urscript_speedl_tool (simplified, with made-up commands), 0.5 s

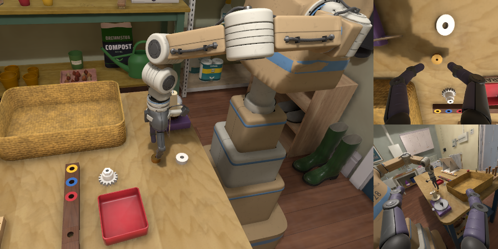R -32 293 1133, -15 7 -99, -93 33 16, 126, tips 0 -74 146, 0 74 147. L -44 581 596, -3 100 0, 31 1 -95, 49, tips 0 33 146, 0 -32 147. Base. Camera 637, 5 63 77, 100 -8 0

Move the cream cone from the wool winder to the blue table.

right: speedl(in_tool([0.000, 0.000, 0.000, 0.00, 0.00, 0.00]), a=5)
right: rq_move(0)
right: set_thumb([0.000, 0.000, 0.000])
right: set_index([0.000, 0.000, 0.000])
left: speedl(in_tool([0.049, -0.075, -0.183, 0.11, -0.34, 0.55]), a=5)
left: rq_move(157)
left: set_thumb([0.000, 0.000, 0.000])
left: set_index([0.000, 0.000, 0.000])
set_base([0.000, 0.000, 0.000])
